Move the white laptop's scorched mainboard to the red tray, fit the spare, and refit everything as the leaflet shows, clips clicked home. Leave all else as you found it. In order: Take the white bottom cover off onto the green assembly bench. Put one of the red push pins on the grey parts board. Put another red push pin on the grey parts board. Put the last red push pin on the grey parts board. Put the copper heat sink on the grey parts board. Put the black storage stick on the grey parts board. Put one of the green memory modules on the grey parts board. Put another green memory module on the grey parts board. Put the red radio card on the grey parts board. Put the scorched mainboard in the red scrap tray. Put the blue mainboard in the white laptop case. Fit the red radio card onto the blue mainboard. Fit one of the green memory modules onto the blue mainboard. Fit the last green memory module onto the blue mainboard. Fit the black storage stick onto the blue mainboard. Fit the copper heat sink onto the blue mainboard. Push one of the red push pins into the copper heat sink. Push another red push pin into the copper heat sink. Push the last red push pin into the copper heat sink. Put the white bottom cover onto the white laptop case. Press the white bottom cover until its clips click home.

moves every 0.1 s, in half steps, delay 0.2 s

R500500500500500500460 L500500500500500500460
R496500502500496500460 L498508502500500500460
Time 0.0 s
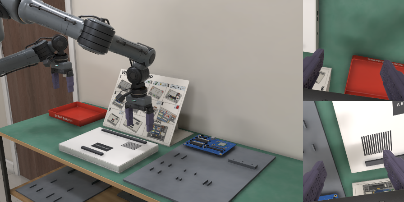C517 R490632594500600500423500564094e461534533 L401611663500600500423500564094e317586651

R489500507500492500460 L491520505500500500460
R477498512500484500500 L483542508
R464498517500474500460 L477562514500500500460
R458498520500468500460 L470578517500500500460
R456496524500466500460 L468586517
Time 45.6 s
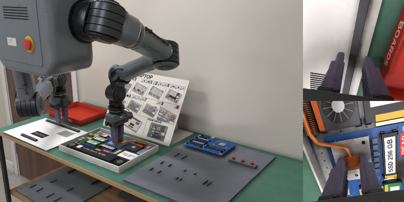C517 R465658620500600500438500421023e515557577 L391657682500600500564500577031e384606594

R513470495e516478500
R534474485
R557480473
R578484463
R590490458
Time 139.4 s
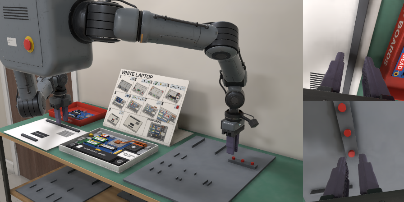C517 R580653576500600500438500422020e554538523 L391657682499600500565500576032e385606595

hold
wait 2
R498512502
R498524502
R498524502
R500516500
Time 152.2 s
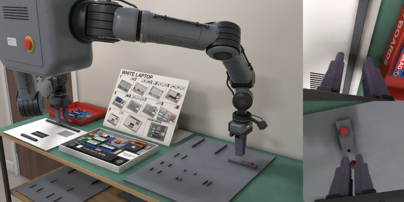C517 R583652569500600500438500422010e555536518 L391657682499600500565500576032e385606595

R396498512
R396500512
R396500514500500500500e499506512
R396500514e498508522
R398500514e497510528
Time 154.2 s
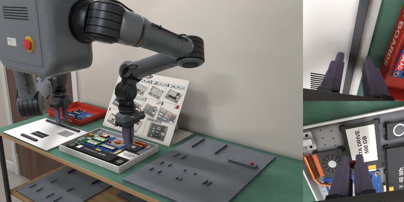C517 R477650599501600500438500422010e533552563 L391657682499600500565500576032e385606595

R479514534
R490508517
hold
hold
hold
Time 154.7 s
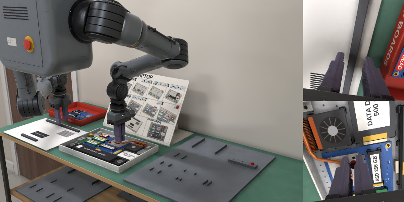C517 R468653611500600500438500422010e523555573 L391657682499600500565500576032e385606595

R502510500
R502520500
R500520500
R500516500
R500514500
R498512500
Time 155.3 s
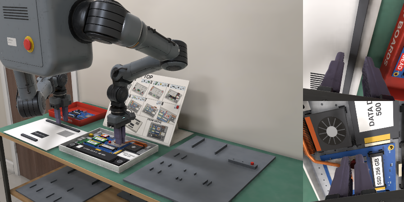C517 R468657611500600500438500422010e522557572 L391657682499600500565500576032e385606595

R500510500
R500510500
R502512500
R502516500
hold
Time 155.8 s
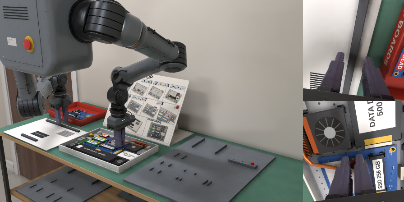C517 R468659611500600500438500422010e521558572 L391657682499600500565500576032e385606595

hold
R502508502
R502502502500500500510
R502502502500500500504
hold
hold
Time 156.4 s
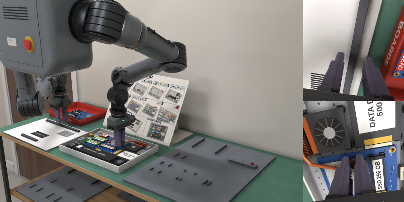C517 R468659611500600499438499422010e521558572 L391657682499600500565500576032e385606595

hold
hold
R500496500
R500486500
R504476498500500500506
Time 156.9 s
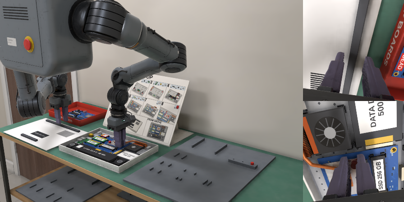C517 R468659611500600500438500422014e521558572 L391657682499600500565500576032e385606595

R519472494e523476494
R540470486
R567472476
R585476468
R596486463
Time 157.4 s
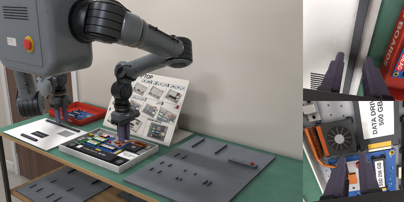C517 R474652609500600500438500422020e526554570 L391657682499600500565500576032e385606595

R598496461
R600500463e553474431
R600502463e547472432
R600500463e541476430
R598500461e535478429
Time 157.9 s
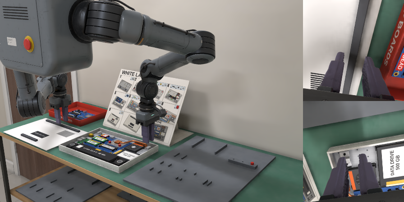C517 R501650599500600500438500422020e543547552 L391657682499600500565500576032e385606595

R600500463e529480432
R600500465e524480436
R600500463e520480440
R600502461e515482447
R600500463e513480449
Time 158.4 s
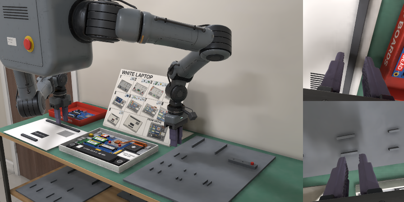C517 R528650589500600500438500422020e552541533 L391657682499600500565500576032e385606595

R598500463
R600500461
R600500463
R600500465
R600500463
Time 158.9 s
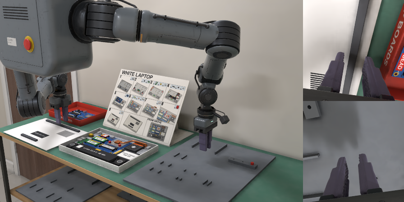C517 R556650578500600500438500422020e555536520 L391657682499600500565500576032e385606595

R600500463500502498500e501490490
R598502463
R592506466
R581514470500500500500
R562516478
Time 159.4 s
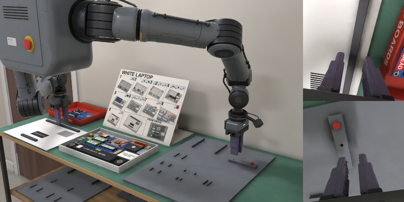C517 R583650568500600500437500422020e555535516 L391657682499600500565500576032e385606595

R542512486
R519508494
R504504496
hold
hold
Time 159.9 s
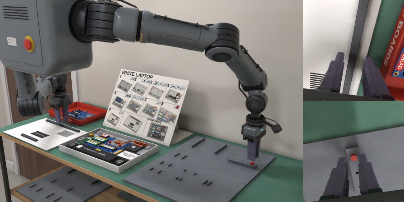C517 R595653563500600500437500422020e554538520 L391657682499600500565500576032e385606595

R500510502
R500520502
R498522502
R500518500
R502512498
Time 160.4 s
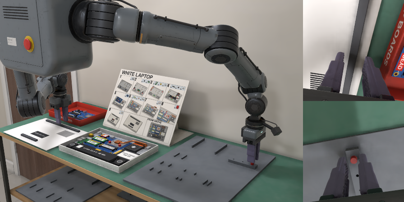C517 R595656563500600500437500422020e554540521 L391657682499600500565500576032e385606595

R500508500
hold
hold
R500500500500500500480
hold
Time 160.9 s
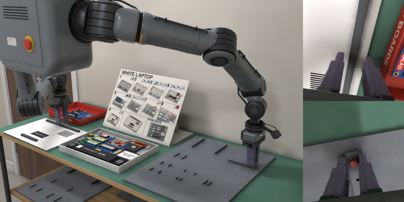C517 R595658563500600500437500422020e553542523 L391657682499600500565500576032e385606595

hold
hold
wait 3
R500494500
R500488500
R502478500
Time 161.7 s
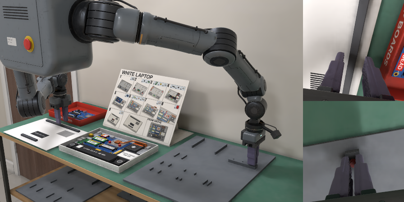C517 R595658563500600500437500422010e553542523 L391657682499600500565500576032e385606595

R496470500
R478470504
R451478507
R424484513e505476468
R406488517
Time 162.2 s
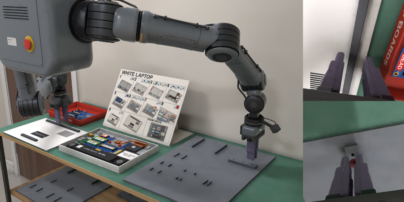C517 R594653563500600500437500422010e554538518 L391657682499600500565500576032e385606595

R398494518
R396500518
R396500518
R396500518
R396500518e500502516
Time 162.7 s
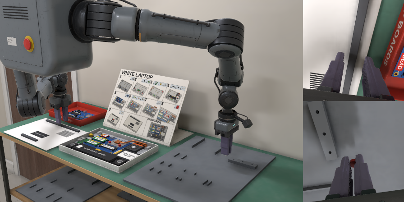C517 R568650568501600500437500422010e555535511 L391657682499600500565500576032e385606595

R396500518e500504524
R398500518
R396502518
R396502518
R396500518
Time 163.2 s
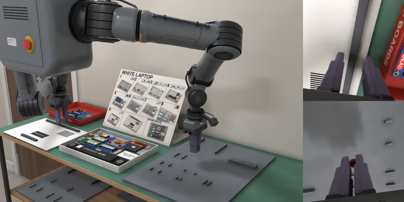C517 R543649573500600500437500422010e555537515 L391657682499600500565500576032e385606595

R398500518e488518559
R398500518
R397500522
R397500526
R402500537
